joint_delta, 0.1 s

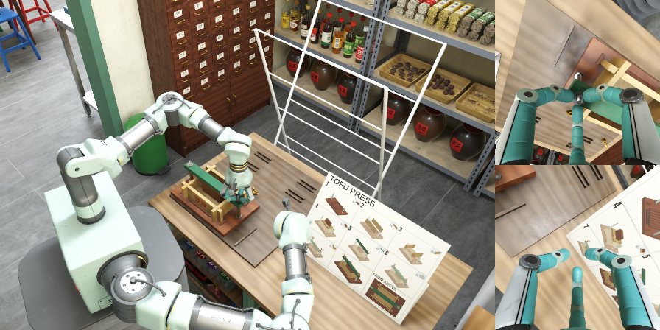R joints 83 49 -76 111 -129 80 -93, 572 -166 164, 45 34 -83, 67 -74 5, 29, tips 0 -22 146, 19 11 147, -19 11 147. L joints 99 25 -99 98 -111 99 -152, 494 82 133, -2 -4 -100, -97 24 1, 17, tips 0 18 132, 13 -7 133, -15 -8 132. Torso joints 351. Base. Camera 17 -775 1243, 37 62 -69, 86 -51 1

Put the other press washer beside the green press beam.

R500500500500500500500499i500500499m500500500 L493501498502495494504485t500498499i496502498m503503498 B500500500
